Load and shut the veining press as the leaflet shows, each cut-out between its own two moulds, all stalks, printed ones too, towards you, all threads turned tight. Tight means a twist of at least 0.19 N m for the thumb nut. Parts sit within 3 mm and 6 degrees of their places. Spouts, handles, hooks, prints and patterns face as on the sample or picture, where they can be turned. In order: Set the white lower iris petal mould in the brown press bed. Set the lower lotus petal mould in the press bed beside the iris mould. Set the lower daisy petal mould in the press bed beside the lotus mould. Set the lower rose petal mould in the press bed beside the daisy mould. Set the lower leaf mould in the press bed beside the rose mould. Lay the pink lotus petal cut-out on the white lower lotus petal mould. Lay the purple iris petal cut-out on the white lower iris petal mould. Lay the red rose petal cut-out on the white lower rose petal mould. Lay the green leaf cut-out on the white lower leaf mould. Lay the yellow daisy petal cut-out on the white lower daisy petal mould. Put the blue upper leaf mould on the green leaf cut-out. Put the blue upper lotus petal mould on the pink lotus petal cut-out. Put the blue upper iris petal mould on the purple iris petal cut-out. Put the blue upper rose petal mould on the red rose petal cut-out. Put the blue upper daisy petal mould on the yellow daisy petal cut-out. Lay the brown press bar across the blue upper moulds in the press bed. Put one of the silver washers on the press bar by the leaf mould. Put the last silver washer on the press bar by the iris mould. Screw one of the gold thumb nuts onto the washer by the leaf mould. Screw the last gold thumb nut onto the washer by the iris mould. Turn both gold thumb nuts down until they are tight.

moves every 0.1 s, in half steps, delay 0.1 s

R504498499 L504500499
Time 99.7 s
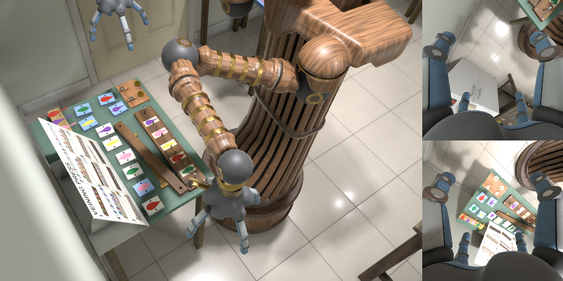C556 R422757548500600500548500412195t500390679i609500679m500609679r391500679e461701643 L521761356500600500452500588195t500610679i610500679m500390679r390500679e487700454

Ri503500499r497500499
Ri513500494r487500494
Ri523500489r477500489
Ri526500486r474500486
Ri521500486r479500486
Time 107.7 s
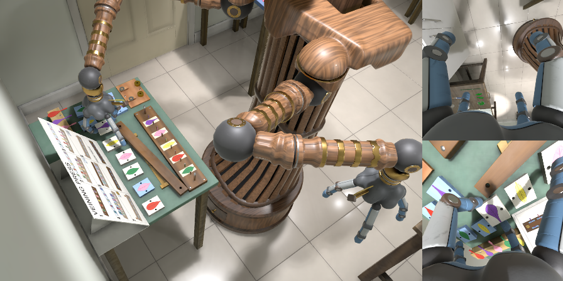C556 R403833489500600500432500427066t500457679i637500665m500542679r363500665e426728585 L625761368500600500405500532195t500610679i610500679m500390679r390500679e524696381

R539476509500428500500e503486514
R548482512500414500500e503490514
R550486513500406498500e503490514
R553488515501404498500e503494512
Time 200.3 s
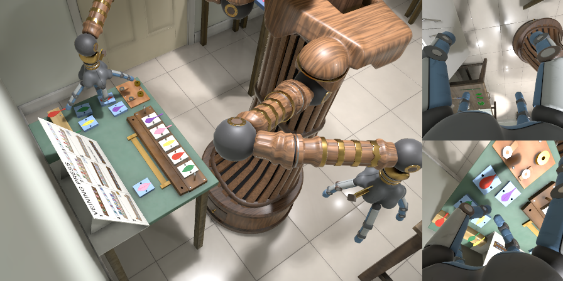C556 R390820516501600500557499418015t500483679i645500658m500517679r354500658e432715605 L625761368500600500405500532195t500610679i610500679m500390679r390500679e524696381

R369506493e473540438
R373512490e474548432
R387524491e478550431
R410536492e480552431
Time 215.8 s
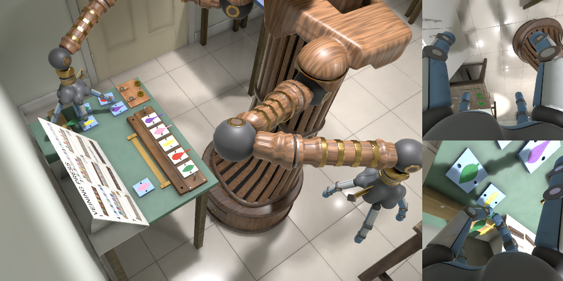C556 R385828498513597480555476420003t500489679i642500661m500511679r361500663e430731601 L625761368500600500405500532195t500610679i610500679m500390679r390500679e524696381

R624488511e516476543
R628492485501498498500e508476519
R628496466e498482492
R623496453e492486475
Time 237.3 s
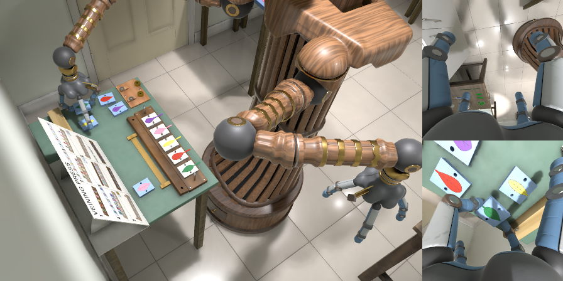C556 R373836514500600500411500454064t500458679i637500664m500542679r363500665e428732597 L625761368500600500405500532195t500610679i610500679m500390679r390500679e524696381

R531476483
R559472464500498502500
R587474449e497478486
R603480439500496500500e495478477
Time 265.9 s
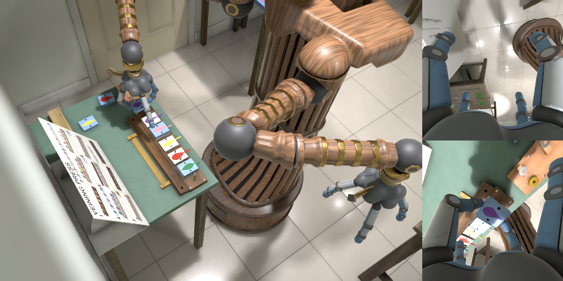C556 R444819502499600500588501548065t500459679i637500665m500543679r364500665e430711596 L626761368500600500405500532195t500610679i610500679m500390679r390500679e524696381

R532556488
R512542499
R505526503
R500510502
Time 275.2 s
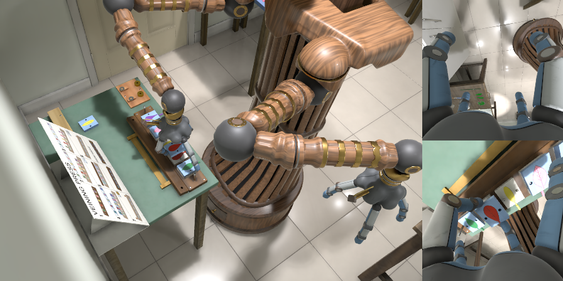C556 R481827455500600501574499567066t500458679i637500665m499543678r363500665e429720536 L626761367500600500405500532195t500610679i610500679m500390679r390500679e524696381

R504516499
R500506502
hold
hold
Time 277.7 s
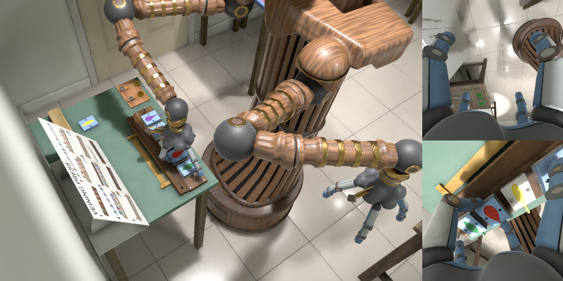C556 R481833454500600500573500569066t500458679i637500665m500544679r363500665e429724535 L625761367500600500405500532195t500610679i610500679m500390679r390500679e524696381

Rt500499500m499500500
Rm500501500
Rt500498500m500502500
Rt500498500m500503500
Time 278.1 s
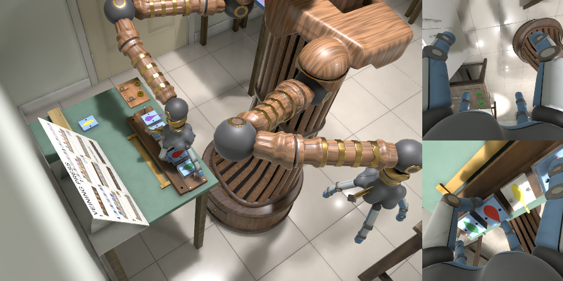C556 R481833455500600500573500569068t500457679i637500665m500545679r363500665e429724535 L626761367500600500405500532195t500610679i610500679m500390679r390500679e524696381

Rt500496500i501500499m500503500r499500499
Ri505500496r495500496
Ri507500495r493500494
Ri507500495r493500495
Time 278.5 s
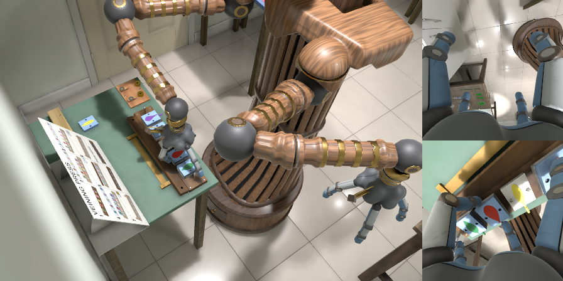C556 R481833455500600500573500569075t500453679i641500662m500547679r359500662e429724535 L626761367500600500405500532195t500610679i610500679m500390679r390500679e524696381

hold
R499490504i502500498r498500498
R497472505r499500499
R475462514i503500497r498500498e496470526
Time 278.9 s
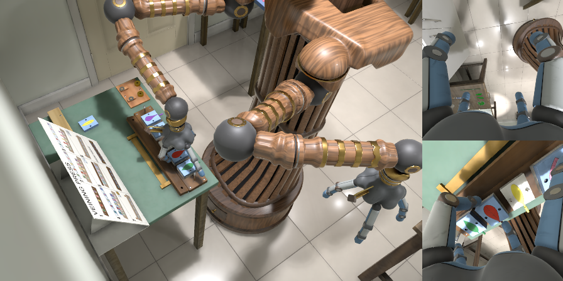C556 R481831455500600500573500569075t500453679i643500660m500547679r357500660e428722536 L625761367500600500405500532195t500610679i610500679m500390679r390500679e524696381

R437462529500502500500r496500496e489466558
R405470542500504500500r497500497e484476584
R388482548500504500500r497500497e486484591
R382488550500504500500r496500496e491488586
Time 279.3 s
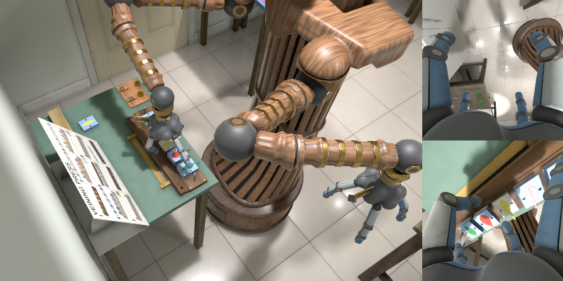C556 R463824462500600500574500567075t500453679i643500660m500548679r357500660e426716552 L625761368500600500405500532195t500610679i610500679m500390679r390500679e524696381

R382492550r496500496e494496581
R383494552500504500500e497498577
R383498552e499502568
R381500552500504502500e501508557
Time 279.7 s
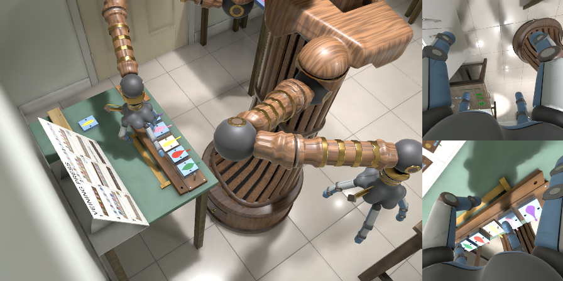C556 R437823473501600500575500566075t500453679i643500660m500548679r357500660e425715570 L626761367500600500405500532195t500610679i610500679m500390679r390500679e524696380

R381502552500504502500e502510553
R383502552500504502500e502512545
R383504552500504502500e502514536
R384510549e502518526
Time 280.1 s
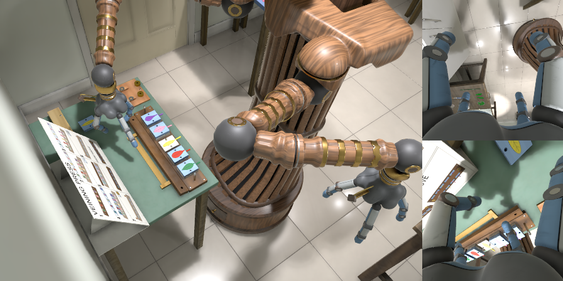C556 R411824484501600500577499564075t500453679i643500660m500548679r357500660e426717581 L625761368500600500405500532195t500610679i610500679m500390679r390500679e524696381

R384516549500504502500e500524518
R394522547e499530513
R411530541e497536503
R437536529500502502500e497534495
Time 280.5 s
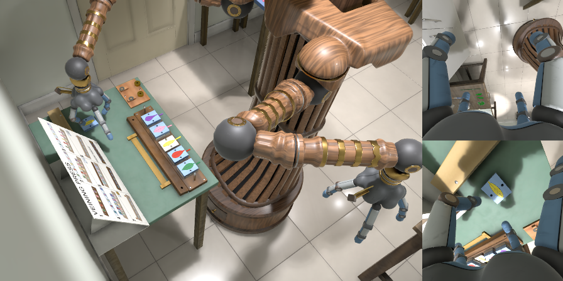C556 R387829494501600500578499562075t500453679i643500660m500548679r357500660e426723585 L625761368500600500405500532195t500610679i610500679m500390679r390500679e524696381

R465534516
R487524505
R500510500
hold
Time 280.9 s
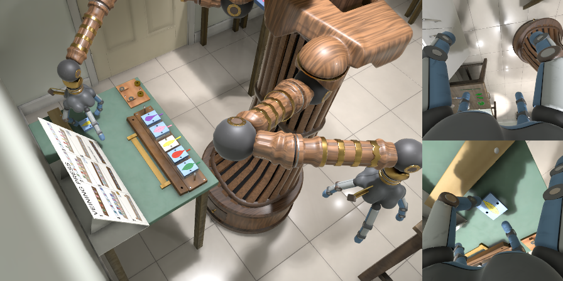C556 R382835496501600500579499562075t500453679i643500660m500548679r357500660e426727584 L625761368500600500405500532195t500610679i610500679m500390679r390500679e524696380

R502498501
hold
R502506501
R502516500
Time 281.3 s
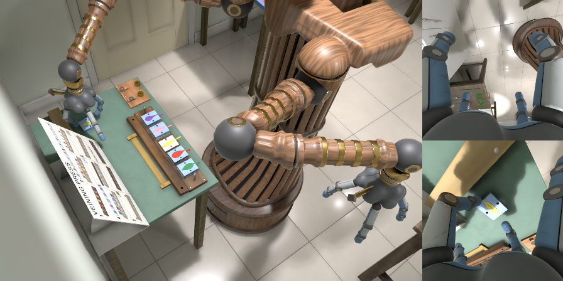C556 R382835496500600500579500562075t500453679i643500660m500548679r357500660e426727584 L625761368500600500405500532195t500610679i610500679m500390679r390500679e524696381

R502524500
R502526501
R502524501
R500516502
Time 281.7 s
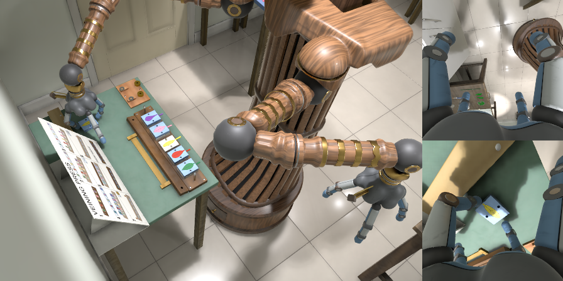C556 R382841496500600500579500562075t500453679i643500660m500548679r357500660e425731583 L625761368500600500405500532195t500610679i610500679m500390679r390500679e524696381

R500510502
hold
hold
hold
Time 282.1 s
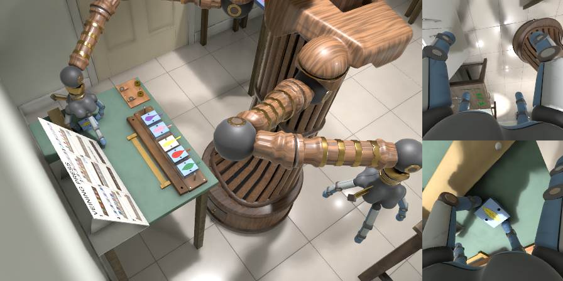C556 R382842496500600500579500562075t500453679i643500660m500548679r357500660e425733583 L625761368500600500405500532195t500610679i610500679m500390679r390500679e524696381

hold
R502498501t500503500i503500498m500496499r497500497
Rt500505500m500494499e498496492
Rt500505500m500494500
Rt500505500m500495500r497500497
Rt500501500m501500500
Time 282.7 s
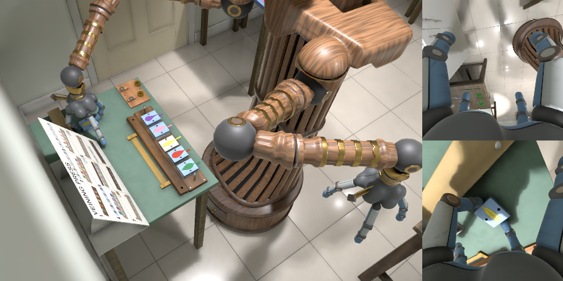C556 R382842496500600500579500562065t500458679i646500658m500542679r358500661e425731583 L625761368500600500405500532195t500610679i610500679m500390679r390500679e524696381

Rt500502499i498500502m500497499r498500498
R500496502i495500505r499500499
R500484502t500503499i493500506m500495499r500500499
R502472501i495500504
R502468501i498500501r499500499
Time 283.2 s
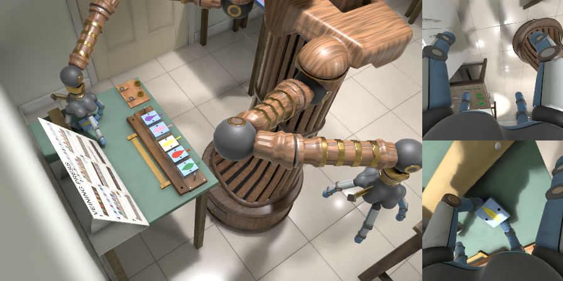C556 R382840496500600500579500562065t500458679i640500663m500542679r361500664e425730583 L625761368500600500405500532195t500610679i610500679m500390679r390500679e524696381

R500472502i498500501
R500482502
hold
R502498500
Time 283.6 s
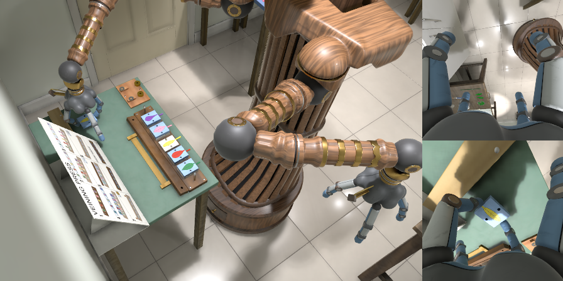C556 R382836496500600500579500562064t500458679i638500664m500542679r363500665e426728584 L625761368500600500405500532195t500610679i610500679m500390679r390500679e524696381

hold
hold
hold
R513484501498510500500
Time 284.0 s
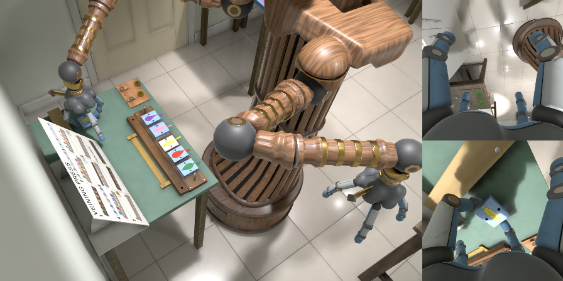C556 R382836496500600500579500562064t500458679i637500664m500542679r363500665e426728584 L625761368500600500405500532195t500610679i610500679m500390679r390500679e524696381

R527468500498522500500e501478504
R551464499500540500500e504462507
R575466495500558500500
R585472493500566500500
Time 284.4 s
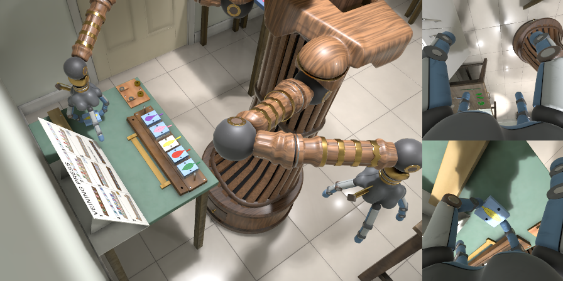C556 R393829495499600500593501536064t500458679i637500664m500542679r363500665e427721587 L625761368500600500405500532195t500610679i610500679m500390679r390500679e524696381

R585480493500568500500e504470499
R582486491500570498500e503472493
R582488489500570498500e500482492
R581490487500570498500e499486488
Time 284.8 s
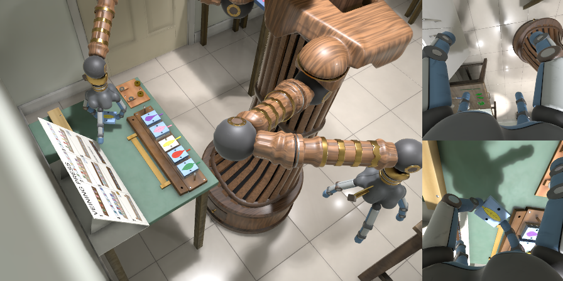C556 R410826493499600500599501484060t500460678i637500664m500539679r363500665e428714588 L625761368500600500405500532195t500610679i610500679m500390679r390500679e524695381

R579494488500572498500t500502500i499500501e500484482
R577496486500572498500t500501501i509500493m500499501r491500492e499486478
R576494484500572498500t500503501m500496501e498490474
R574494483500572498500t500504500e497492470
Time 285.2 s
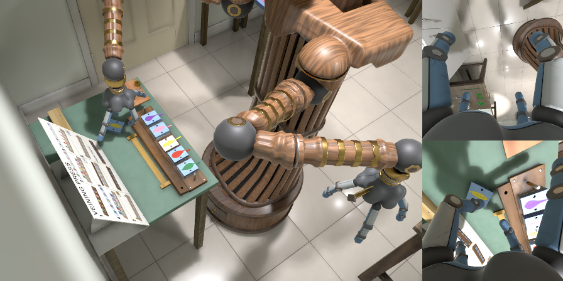C556 R427825490499600500576501435056t500462679i644500659m500537679r360500663e428709584 L625761368500600500405500532195t500610679i610500679m500390679r390500679e524696381

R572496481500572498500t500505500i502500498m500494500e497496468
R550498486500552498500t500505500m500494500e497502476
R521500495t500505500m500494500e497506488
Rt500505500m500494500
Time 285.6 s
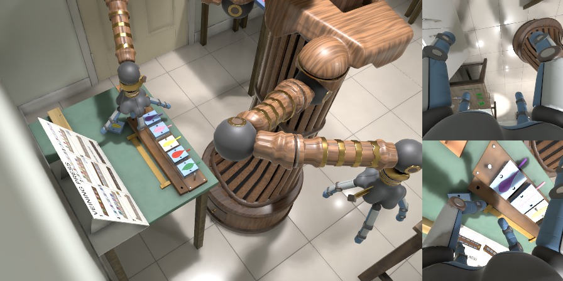C556 R438824486499600500547501412043t500468679i646500657m500531679r359500662e427708579 L626761367500600500405500532195t500610679i610500679m500390679r390500679e524696381

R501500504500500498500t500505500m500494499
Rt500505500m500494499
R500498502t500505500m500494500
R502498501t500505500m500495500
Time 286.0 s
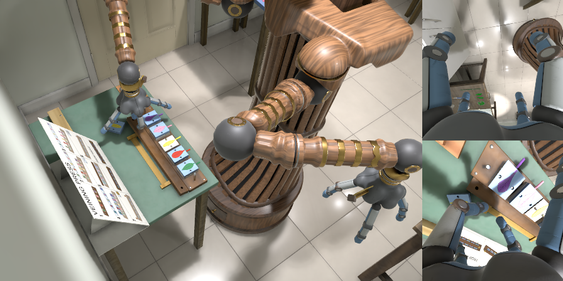C556 R438824487500600500547500412029t500475679i646500657m500524679r359500662e427708580 L625761368500600500405500532195t500610679i610500679m500390679r390500679e524696381

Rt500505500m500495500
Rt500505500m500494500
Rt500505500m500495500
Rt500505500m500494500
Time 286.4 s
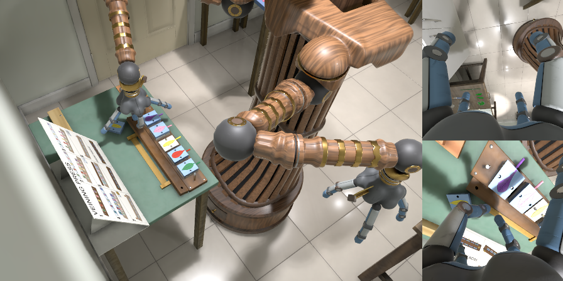C556 R438824486500600500547500412017t500481679i646500657m500517679r359500662e427708580 L625761368500600500405500532195t500610679i610500679m500390679r390500679e524696381

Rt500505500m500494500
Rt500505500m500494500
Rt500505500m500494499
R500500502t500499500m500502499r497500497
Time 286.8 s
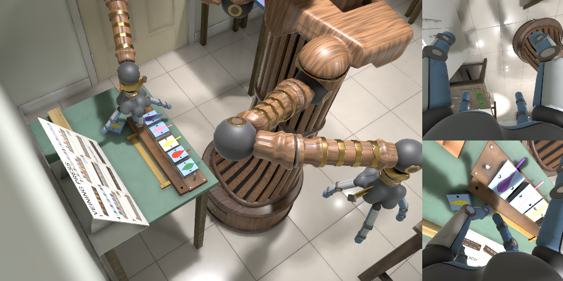C556 R438824487500600500547500412004t500488679i646500657m500511679r359500662e427708580 L625761368500600500405500532195t500610679i610500679m500390679r390500679e524696381

R495500503500496500500t500492500m500510500
R489498505500488500500t500486500m500516500
R485498507500484500500t500483500m500518501r497500497
R483500508500482500500t500483500m500519500r497500497
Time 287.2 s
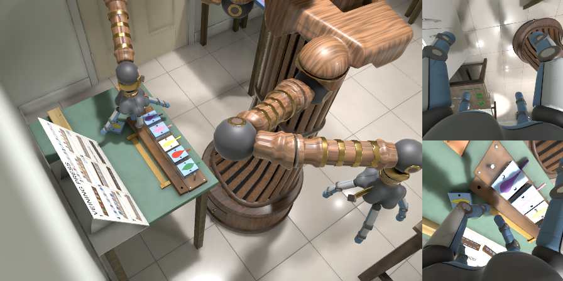C556 R436824487500600500553500415030t500474679i646500657m500524679r361500663e427709581 L625761367500600500405500532195t500610679i610500679m500390679r390500679e524696381

R475500508500474500500t500483500m500519500r497500497
R467500510498464500500t500484500m500518500r496500497e500506510
R462500513498460500500e501506512
R460502513500458502500r494500495e500508508
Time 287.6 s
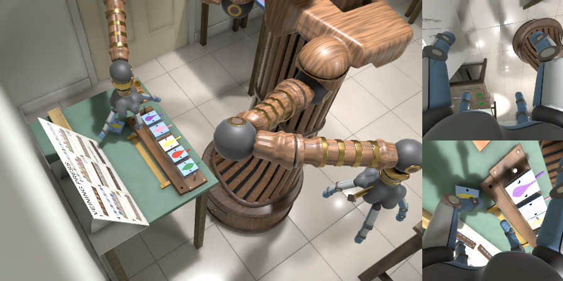C556 R429825489500600500573500431072t500454679i646500657m500545679r360500663e428710584 L625761367500600500405500532195t500610679i610500679m500390679r390500679e524695381

R458506514500454502500r495500496e499512506
R456508512500454500500r495500496e498518509
R460510511500456500500e497518507
R464516512498460500500e497522507
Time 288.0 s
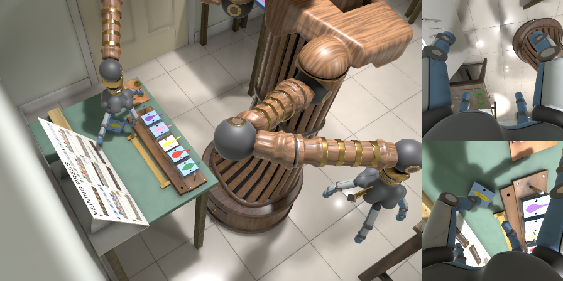C556 R419827491501600500592500460075t500453679i646500657m500548679r355500659e427713586 L625761368500600500405500532195t500610679i610500679m500390679r390500679e524695381

R468520512498464500500r498500498e497524505
R471520509500468502500
R479520507500478502500
R487518505500488502500
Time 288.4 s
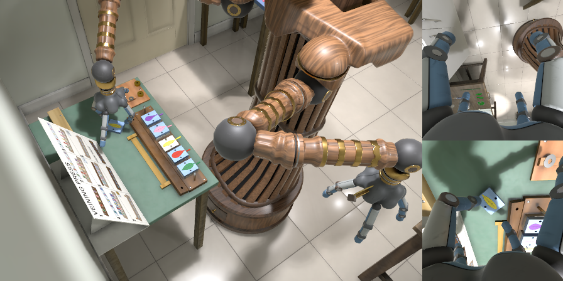C556 R413831493501600500599500483075t500453679i646500657m500548679r356500659e427717587 L625761368500600500405500532195t500610679i610500679m500390679r390500679e524695380

R493516504500492500500
R499516502
R501510504498498500500
R500502502
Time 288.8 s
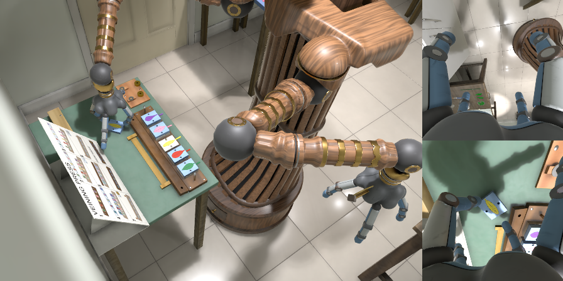C556 R412835493501600500599499487075t500453679i646500657m500548679r356500659e427720587 L625761368500600500405500532195t500610679i610500679m500390679r390500679e524695380

R500498502
hold
R500500502
R500508502
R502520501500500502500
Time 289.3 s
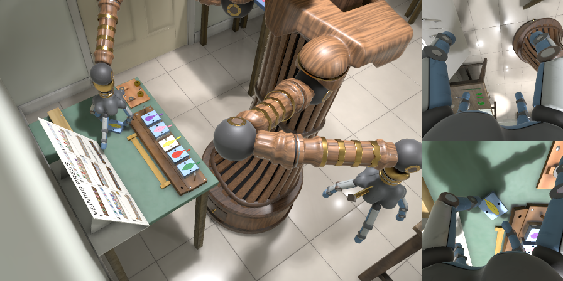C556 R412835493500600500599499487075t500453679i646500657m500548679r356500659e427720587 L625761368500600500405500532195t500610679i610500679m500390679r390500679e524695381

R502526501e496512484
R502526501
R500520502
R502514501
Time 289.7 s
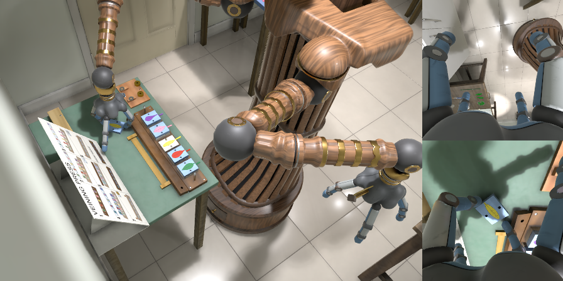C556 R412841494500600500599500487075t500453679i646500657m500548679r356500659e426723586 L625761368500600500405500532195t500610679i610500679m500390679r390500679e524696381

R502506501
hold
hold
Rt500506500m500495500r498500498
hold
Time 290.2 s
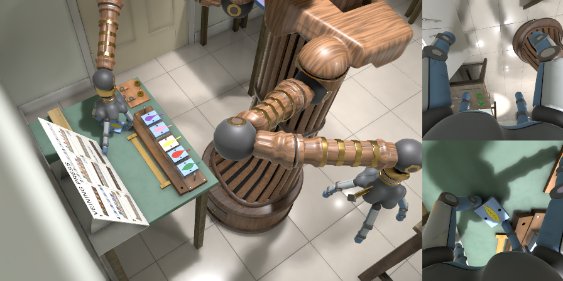C556 R412842494500600500599500487075t500453679i646500657m500547679r356500659e426724586 L625761368500600500405500532195t500610679i610500679m500390679r390500679e524696381

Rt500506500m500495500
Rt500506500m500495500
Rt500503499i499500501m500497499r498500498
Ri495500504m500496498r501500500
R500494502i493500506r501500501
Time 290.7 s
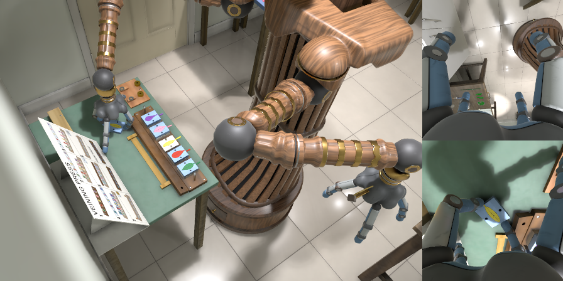C556 R412842494500600500599500487065t500459679i644500659m500544679r358500662e426724586 L625761368500600500405500532195t500610679i610500679m500390679r390500679e524696381

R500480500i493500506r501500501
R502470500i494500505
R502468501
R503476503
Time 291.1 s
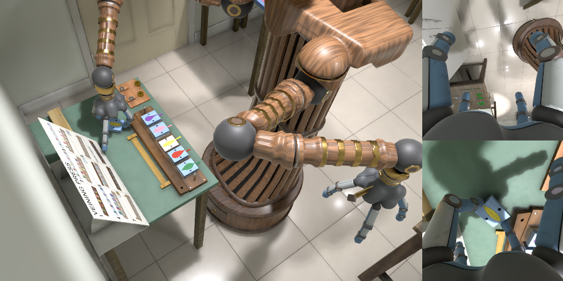C556 R412837493500600500599500487062t500460679i637500665m500541678r360500663e426721587 L625761368500600500405500532195t500610679i610500679m500390679r390500679e524696381

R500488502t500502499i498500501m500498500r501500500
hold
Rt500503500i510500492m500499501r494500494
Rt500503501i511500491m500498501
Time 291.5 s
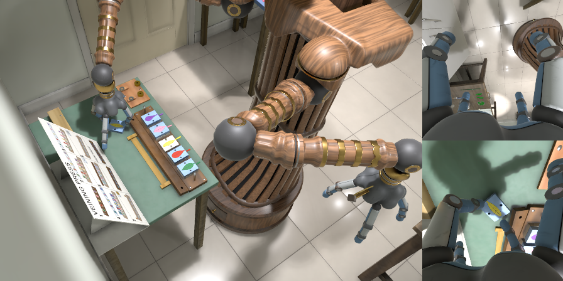C556 R412836493500600500599500487058t500462678i637500664m500540678r360500662e427720587 L625761368500600500405500532195t500610679i610500679m500390679r390500679e524696381

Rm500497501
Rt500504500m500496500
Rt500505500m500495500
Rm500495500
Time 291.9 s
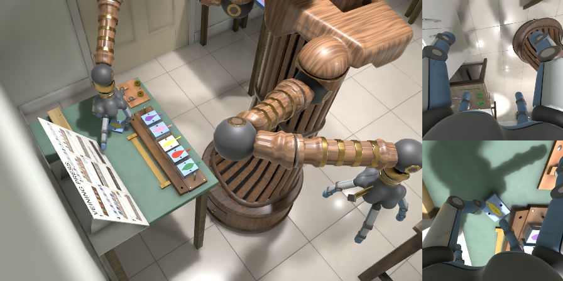C556 R412836493500600500599500487049t500467679i646500658m500536679r355500657e427720587 L625761368500600500405500532195t500610679i610500679m500390679r390500679e524696381

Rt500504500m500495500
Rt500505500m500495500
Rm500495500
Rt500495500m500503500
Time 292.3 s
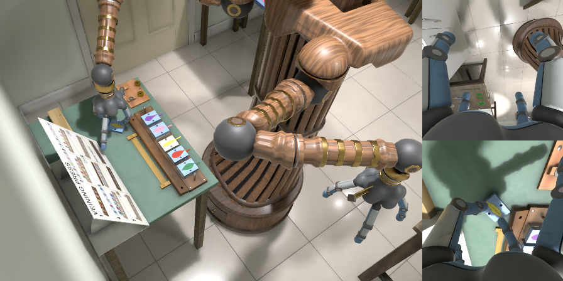C556 R412836493500600500599500487038t500473679i646500657m500530679r354500657e427720587 L625761368500600500405500532195t500610679i610500679m500390679r390500679e524696381

Rt500488500m500510500
Rt500484500m500515500
Rt500486500m500514500
hold
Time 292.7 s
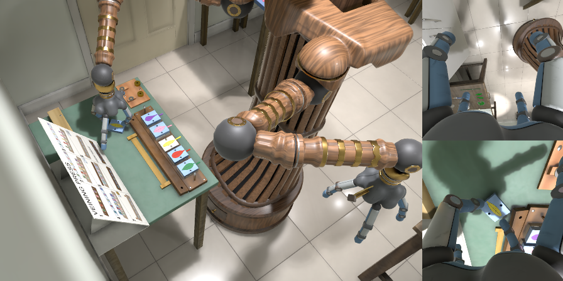C556 R412836493500600500599500487067t500456679i646500657m500543679r354500657e427720587 L625761368500600500405500532195t500610679i610500679m500390679r390500679e524696381

hold
hold
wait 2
R500490502
R500484502
